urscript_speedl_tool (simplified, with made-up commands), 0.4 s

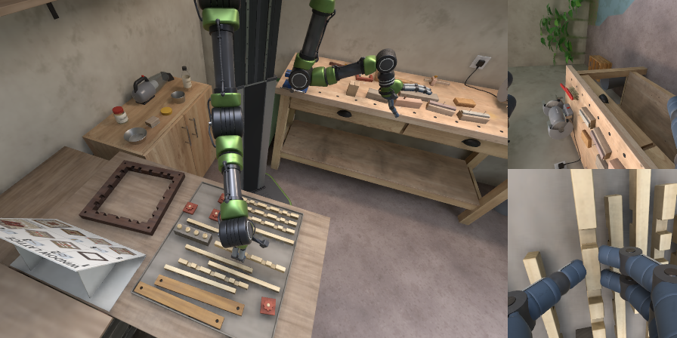R -10 816 329, -4 99 -12, -35 -13 -93, 7, tips 0 -13 144, 12 12 146, -12 12 146. L 712 565 904, 87 42 -27, -40 91 13, 126, tips 0 75 145, 12 -74 147, -12 -74 147. Base. Camera 882, 3 75 66, 100 -4 0

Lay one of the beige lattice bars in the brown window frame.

right: speedl(in_tool([-0.201, 0.095, -0.037, -0.07, -0.02, 0.36]), a=5)
right: rq_move(255)
right: set_thumb([0.000, 0.000, 0.000])
right: set_index([0.000, 0.000, 0.000])
right: set_middle([0.000, 0.000, 0.000])
left: speedl(in_tool([0.000, 0.000, 0.000, 0.00, 0.00, 0.00]), a=5)
left: rq_move(0)
left: set_thumb([0.000, 0.000, 0.000])
left: set_index([0.000, 0.000, 0.000])
left: set_middle([0.000, 0.000, 0.000])
set_base([0.000, 0.000, 0.000])
